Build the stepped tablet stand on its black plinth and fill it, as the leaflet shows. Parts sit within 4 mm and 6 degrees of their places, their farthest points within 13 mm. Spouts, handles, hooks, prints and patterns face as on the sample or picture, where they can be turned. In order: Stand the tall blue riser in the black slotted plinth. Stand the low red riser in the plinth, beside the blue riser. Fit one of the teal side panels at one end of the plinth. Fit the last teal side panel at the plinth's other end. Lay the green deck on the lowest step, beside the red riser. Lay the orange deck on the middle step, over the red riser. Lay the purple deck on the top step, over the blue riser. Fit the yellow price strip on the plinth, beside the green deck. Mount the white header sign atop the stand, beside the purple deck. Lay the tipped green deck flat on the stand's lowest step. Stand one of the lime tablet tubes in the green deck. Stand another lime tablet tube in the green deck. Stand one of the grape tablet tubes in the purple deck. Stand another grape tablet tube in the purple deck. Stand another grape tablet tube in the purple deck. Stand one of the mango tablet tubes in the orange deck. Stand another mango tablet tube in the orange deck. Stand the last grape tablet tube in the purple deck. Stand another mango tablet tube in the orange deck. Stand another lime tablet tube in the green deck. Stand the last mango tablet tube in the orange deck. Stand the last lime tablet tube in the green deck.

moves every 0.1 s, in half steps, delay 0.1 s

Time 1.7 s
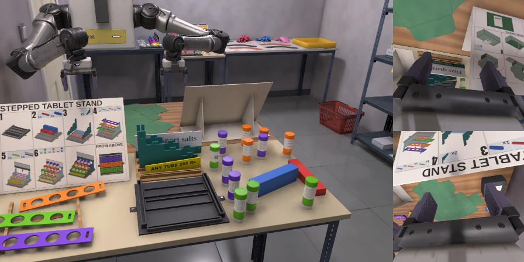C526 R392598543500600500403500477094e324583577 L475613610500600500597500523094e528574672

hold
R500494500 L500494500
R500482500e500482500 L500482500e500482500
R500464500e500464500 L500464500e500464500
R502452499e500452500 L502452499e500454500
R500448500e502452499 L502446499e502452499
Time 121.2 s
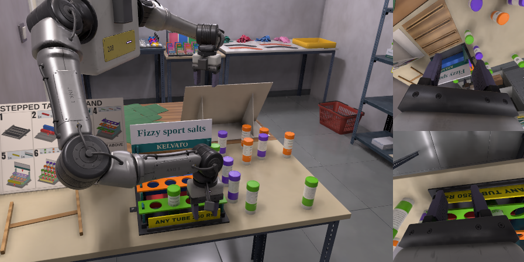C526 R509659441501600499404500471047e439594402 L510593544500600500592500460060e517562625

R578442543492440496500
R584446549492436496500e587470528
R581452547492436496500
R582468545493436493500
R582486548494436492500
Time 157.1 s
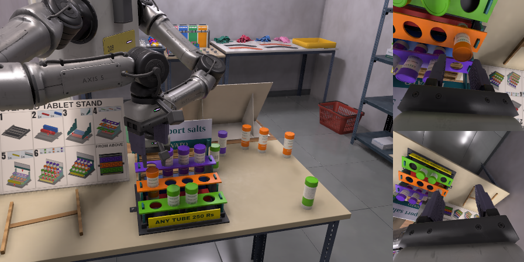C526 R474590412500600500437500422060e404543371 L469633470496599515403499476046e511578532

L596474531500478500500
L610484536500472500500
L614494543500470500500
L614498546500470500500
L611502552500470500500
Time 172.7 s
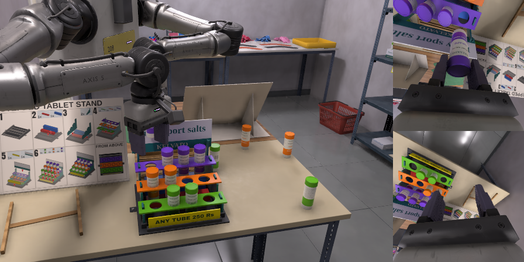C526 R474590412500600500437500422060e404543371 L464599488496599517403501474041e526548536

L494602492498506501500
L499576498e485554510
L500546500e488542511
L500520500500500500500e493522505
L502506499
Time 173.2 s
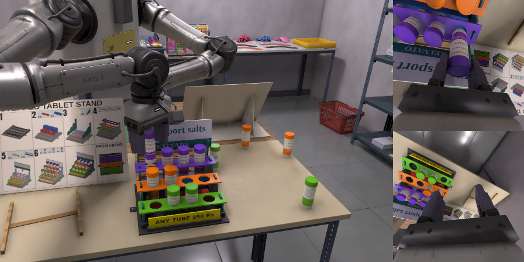C526 R474590412500600500437500422060e404543371 L462620486496599516402500478041e521563536

hold
hold
L501508502
L501520504498500501500
L499534503
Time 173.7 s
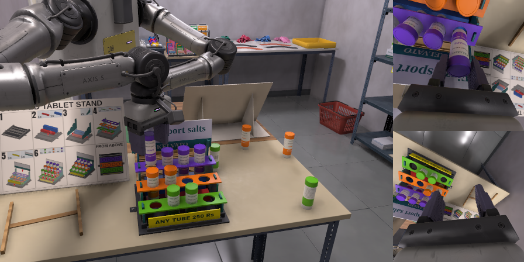C526 R474590412500600500437500422060e404543371 L462621486496599516402500478041e521564536

L500544500
L499552498
L500554500
L500546500
L500534500500500500510
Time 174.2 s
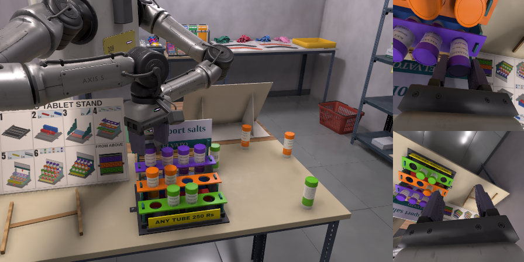C526 R474590412500600500437500422060e404543371 L462634486496599516402499478041e519570537

L500518500500500500506
hold
hold
L500498500
L500486500
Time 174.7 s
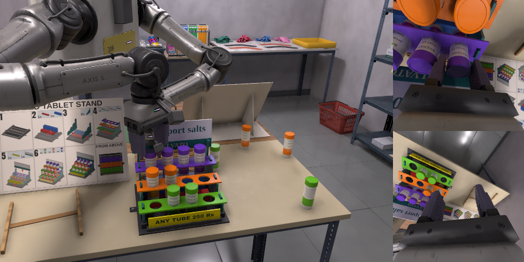C526 R474590412500600500437500422060e404543371 L462637486496599516402499478047e518572538

L500468500
L503438501
L502412503
L505398504500498500500
L508402509500496500513
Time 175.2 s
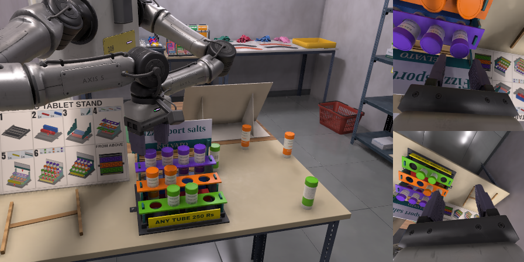C526 R474590412500600500437500422060e404543371 L463622487496599516402499478047e521566537

L522422521500492500500
L539446539501486502500
L561476560501480502500
L578496575500474500500
L585504582502470499500
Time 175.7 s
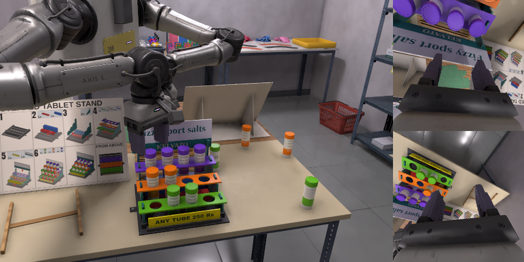C526 R474590412500600500437500422060e404543371 L473608496493599515406499466060e529556547

L588504583502470499500
L589504584500470500500
L589508584500472500500
L583516579500472500500
L578528575502474499500
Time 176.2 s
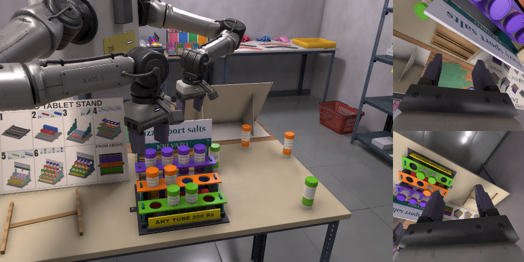C526 R474590412500600500437500422060e404543371 L496609519490599513418499442060e535552583

L577538573502474499500
L581546575502472499500
L582548577500472500500
L582548577500472500500
L582548577500472500500
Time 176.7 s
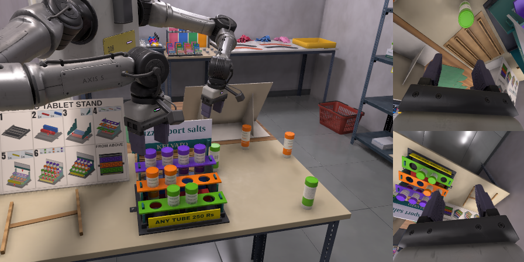C526 R474590412500600500437500422060e404543371 L517620539487599510436499423060e528551610

L582548577502472499500
L582548577502474499500
L581548575499474498500
L581548575499472498500
L581548575502472499500
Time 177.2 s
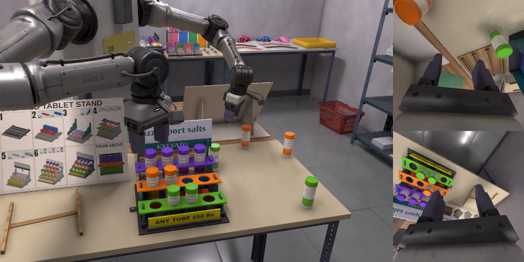C526 R474590412500600500437500422060e404543371 L539633559485599506457499410060e520553625

L578544570502474499500e493506507
L567540563499478498500e497506502
L551528545499484498500
L531518527500490500500
L514508510
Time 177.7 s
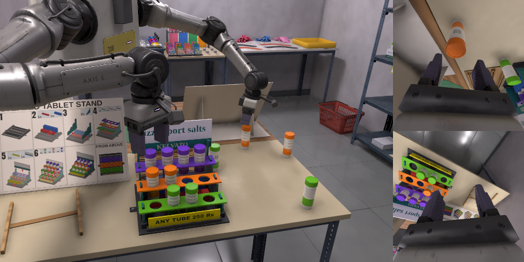C526 R474590412500600500437500422060e404543371 L556643575484599504476499403060e518555627

L504502502
L500500500502500499500
hold
hold
L497508499500498500493
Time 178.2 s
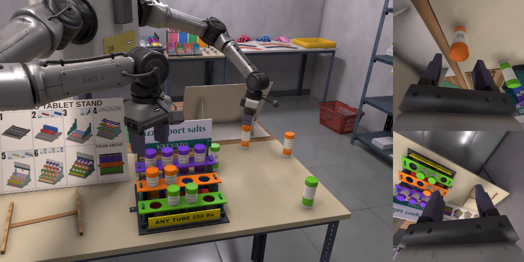C526 R474590412500600500437500422060e404543371 L557644576484599504477500403060e518555627

L496520501
L497536502
L500544500
L500540500
L500528500500500500482
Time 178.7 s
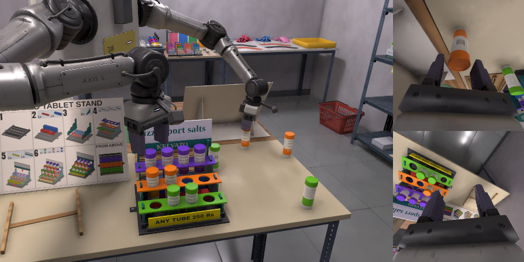C526 R474590412500600500437500422060e404543371 L557651576484599504478500403053e518559625

L500512500
L500504500
hold
L500498500
L500484500499500498494
L502466499
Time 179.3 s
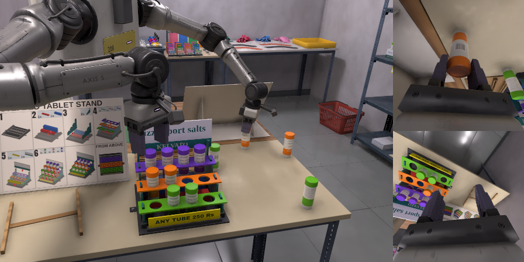C526 R474590412500600500437500422060e404543371 L557654576484599504478500403040e518561623

L500446490500496500500
L498434472500494500500
L494436439500488500500e519476485
L490448408500480500500e528484464
L484454385498476501500e533494448
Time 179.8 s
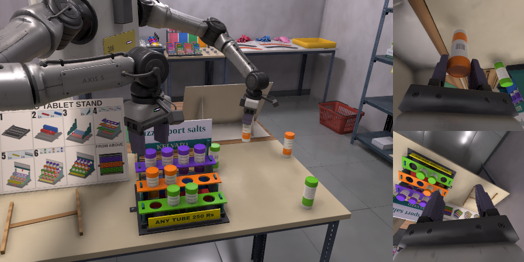C526 R474590412500600500437500422060e404543371 L556641570484599503482500402040e519555625

L476454381498476501500e530498445
L472452381500474500500e530496441
L467452385500472500500e529496439
L460450385498472501500e526496439
L453450389498474501500e523496435
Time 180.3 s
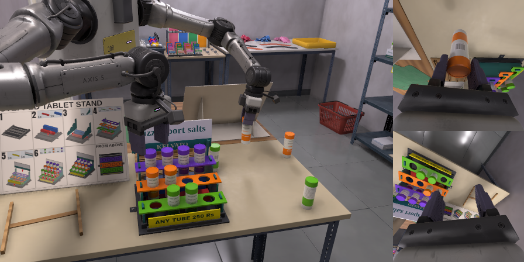C526 R474590412500600500437500422060e404543371 L550628539484599499506500400040e527554610

L447450391500472500500e521498432
L442450394500472500500e520496430
L435450399500472500500e517494430
L429450403498472501500e515492429
L422452408498472501500
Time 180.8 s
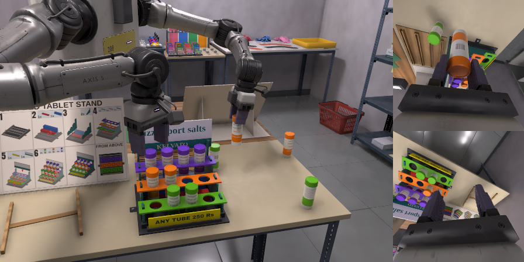C526 R474590412500600500437500422060e404543371 L535615511485599495530500405040e533553593

L417452411500472500500
L413458416500472500500
L411468420500474500500
L412484429498476501500
L418500440499478503500
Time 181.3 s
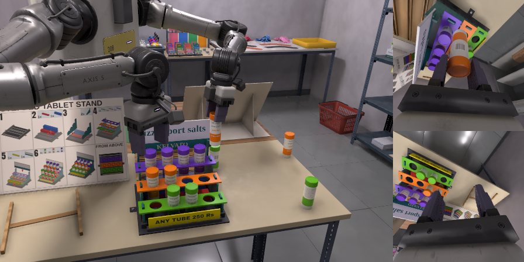C526 R474590412500600500437500422060e404543371 L513604488487599491553499415040e535552572

L433534456501482502500
L448564467500486500500e479540456
L459588475500490500500e476552468
L465594478498492501500e474556477
L475576485498494501500
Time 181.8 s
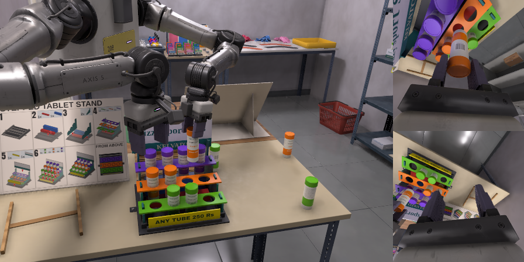C526 R474590412500600500437500422060e404543371 L496615476488599489565500424040e530561558

L488546494
L497520499
L500506500
hold
hold
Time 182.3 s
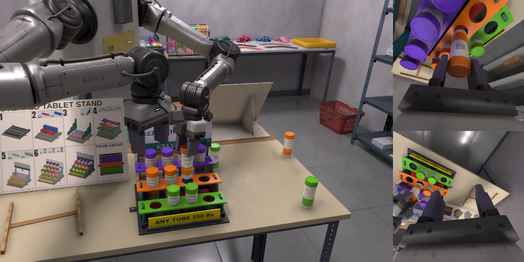C526 R474590412500600500437500422060e404543371 L493627474487598488567500426040e526568555

hold
R512500511500496500500 L502510499502500499500
R527500525500492500500 L504524499
R550500548500486500500 L504538499
R571500568500480500500e611568521 L503546501
R587500584500476500500e635570534 L501552502
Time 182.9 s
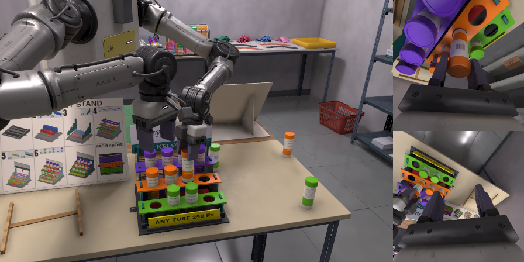C526 R480590417500600500441500419060e412550372 L493632474488599489567500426040e525570555

R593500589500474500500e640548542 L501554502
R589500587500474500500e632520543 L500546500
R579500577500478500500e614494538 L500534500500500500510
R557500555500484500500e580492532 L499518498500500500506
R537500536500490500500e549496522 L500502500
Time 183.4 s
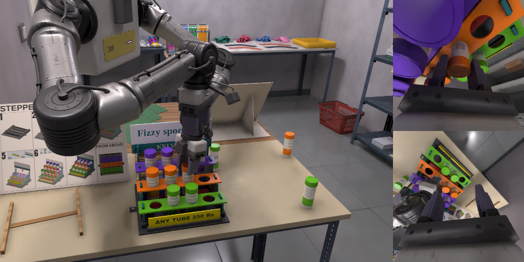C526 R502590439499600500461500408060e446560382 L494644474488599489567500426040e522577554

R516500516502494499500e520502511 L500486500
L500468500
R500500500 L499436498
L499408498
L500394500
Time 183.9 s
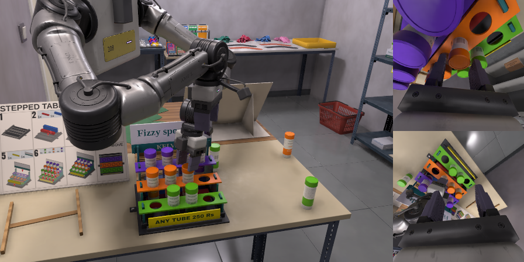C526 R507590444500600500466500406060e453559385 L493638474488599489567500426046e524574555

L500400500e526444499
L500424500
L500452500500500500500
L500478500
hold
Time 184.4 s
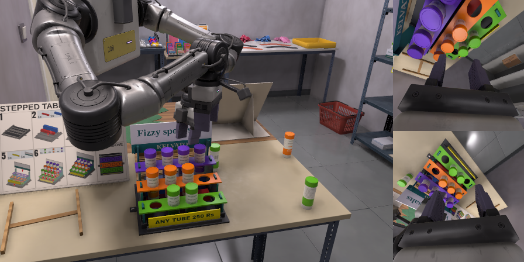C526 R507590444500600500466500406060e453560385 L493616474488599489568500426046e529562555

hold
B500501499
B500501492
B500500480
B500499464
B500500450
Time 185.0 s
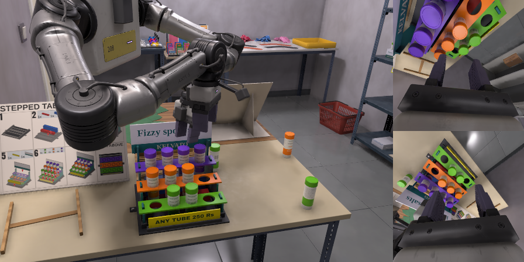C526 R505590443500600501463500407060e449560385 L492615472488599489566500425046e530562552

B500500439
B500500432
B500500427
B500500425
R500500500 B500500427
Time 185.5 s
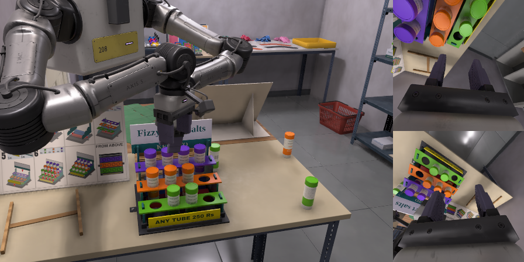C526 R485590425500600500443500418060e418560381 L479615456485599492547500412046e534562526

B500500433
B500500442
B500500453
B500500466
B500500480
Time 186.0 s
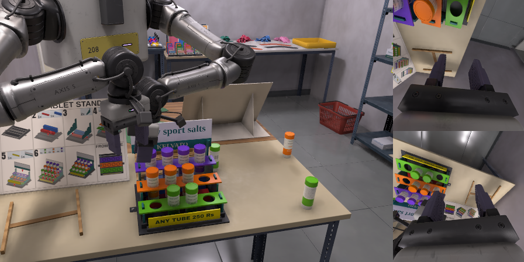C526 R460590411500600501426500433060e385560385 L462615444484599496525500403046e531562499

hold
hold
hold
hold
hold
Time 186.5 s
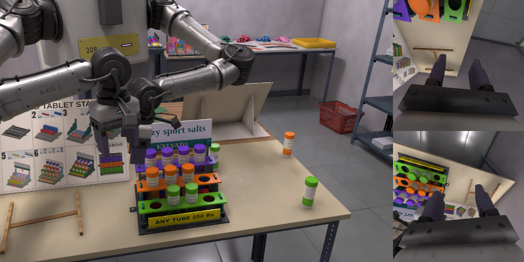C526 R457590410500600501424500435060e380560386 L459615443484599496522500402046e530562495

L515504504500496500513
L535508508500488500500
L567514512500478500500
L593518519500470500500
L612524522500464500500
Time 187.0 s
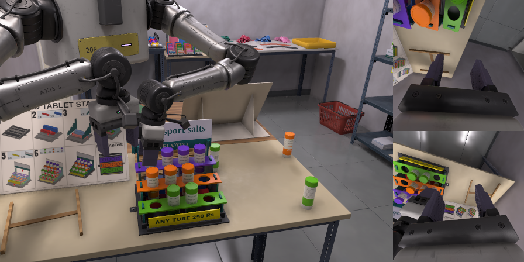C526 R457590410500600500424500435060e380560386 L469617444484599494533500406058e535562500

L621526524500462500500
L625526523500460500500
L626526525500460500500
L625526526500460500500e536492580
L625526526500460500500
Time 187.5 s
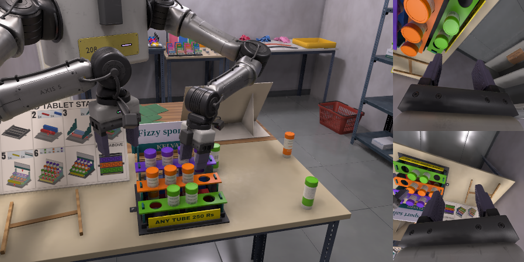C526 R457590410500600501424500435060e380560386 L501624451487599489564500423059e548563523

L626526525500460500500
L626526525500460500500
L624526524502460499500
L624526524501460497500
L624526524499460498500
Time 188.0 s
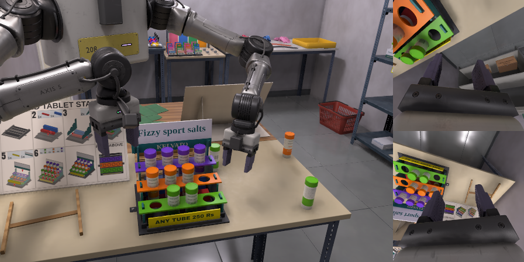C526 R457590410500600501424500435060e380559386 L535631458492599486587501452059e553562540

L626528528500460500500e506496530
L625526526500460500500
L626524525499460498500
L624526524499460498500
L624526524500460500500
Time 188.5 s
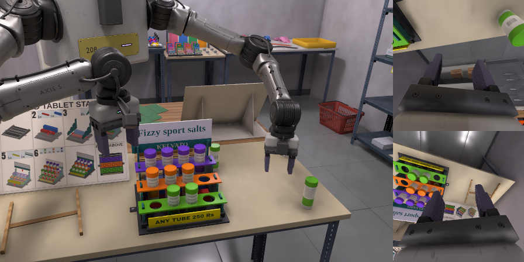C526 R457590410500600500424500435060e380560386 L568638465498599483599500487059e554562547

L615526523500462500500
L604522521499466498500
L576516516499476498500
L547510509502486499500
L520504501502494499500
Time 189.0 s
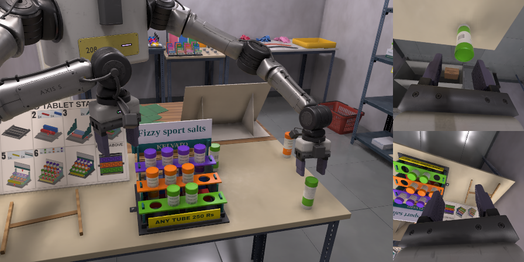C526 R457590410500600500424500435060e380560386 L594643471502599483599500516059e552566542

hold
L500500500
hold
L500502500500498500493
L501510497
L502520496498496501500
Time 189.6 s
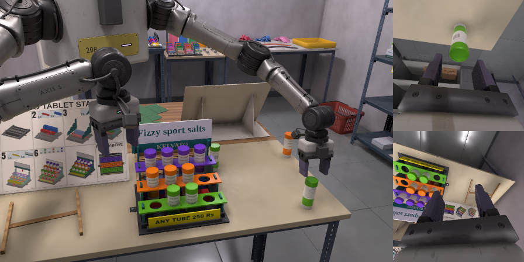C526 R457590410500600500424500435060e380560386 L596644471503599484598500518059e552566540

L501536497
L499546498e484518472
L499540498
L500526500501500497483
L500514500
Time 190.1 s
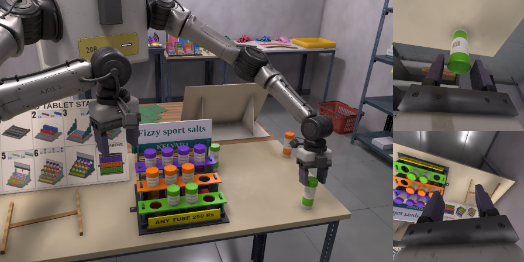C526 R457590410500600500424500435060e380559386 L596652470503599483598501519052e548570534

L501506502500500500500
hold
L500500500
L500488500500500500494
L497470499
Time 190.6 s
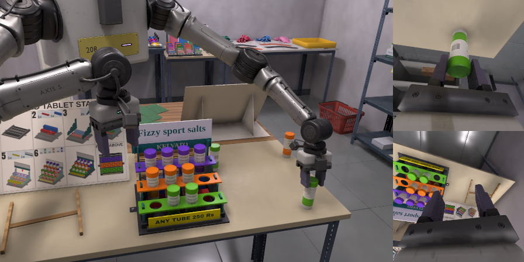C526 R457590410500600500424500435060e380559386 L596654470503599483598500519041e548571534

L492446498500504500500
L478432496500508500500
L446438491500520500500
L413456487500530500500
L388466482500538500500e515476536
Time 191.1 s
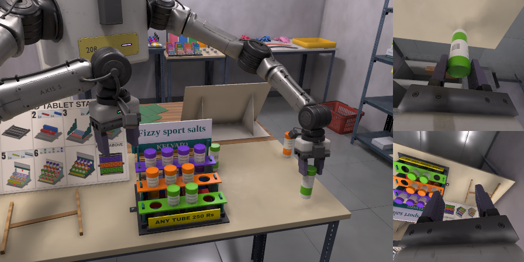C526 R457590410500600501424500435060e380559386 L590641469503599483599500512040e553565543

L380466481501542502500
L377464480501544502500
L375464481499544503500
L375466481498544501500
L375466481500544500500e501490484
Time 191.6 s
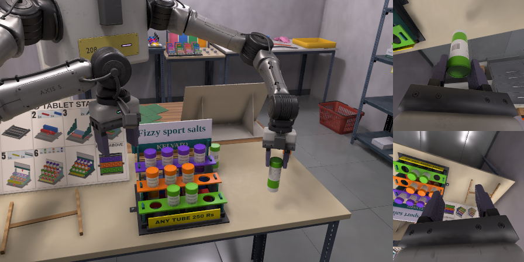C526 R457590410500600501424500435060e380560386 L559632465496599483597500476040e555560549

L374466480501544502500e500490471
L376464478501544502500e498492462
L377466480500544500500e495494455
L375466481500544500500
L374472480500544500500
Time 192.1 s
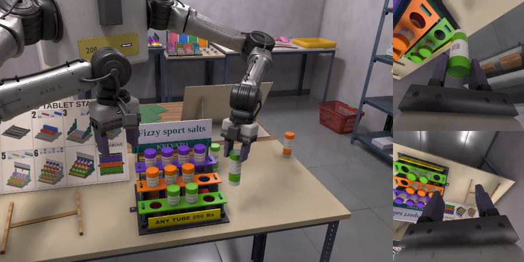C526 R457590410500600501424500435060e380560386 L527623460490599486580500440040e555558542

L375482481501544502500
L374490482501544502500
L374494482500544500500
L375496481500544500500
L380498481500542500500
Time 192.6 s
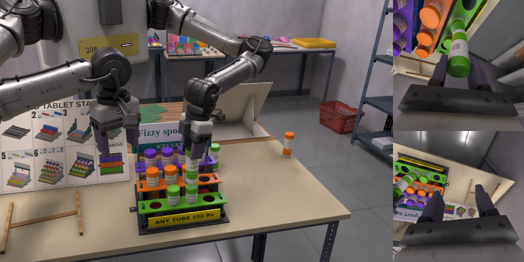C526 R457590410500600501424500435060e380560386 L494619455486599492550500413040e549561523

L398510485500536500500
L422526488498526501500e458518446
L455554495499516503500e469528473
L481572496
L496566501500502500500
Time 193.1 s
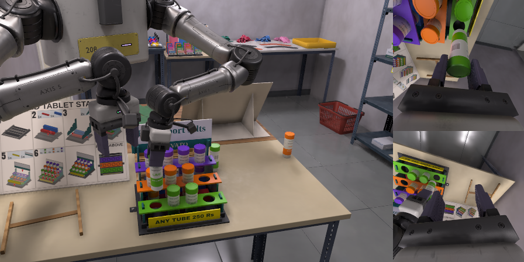C526 R457590410500600500424500435060e380560386 L470624451483599496523500403040e538566507

L498544501
L500522500
hold
hold
hold
